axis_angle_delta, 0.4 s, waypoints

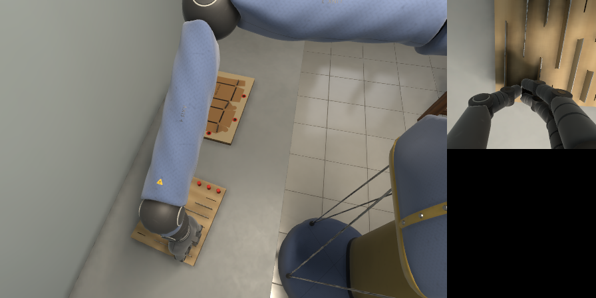R 670 144 41, 1 0 -100, -16 -99 0, 0, tips 0 -11 176, 15 9 178, -15 9 177. Base. Camera 495 258 904, 14 -48 -86, -97 -22 -4

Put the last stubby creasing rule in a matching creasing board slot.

position: 0.2 -1.5 2.8; rotation: -0.27 0.16 -0.95 1.5; thumb: 0.0 0.9 -0.4; index: 0.0 -0.8 -0.3; middle: 0.0 -0.5 -0.2
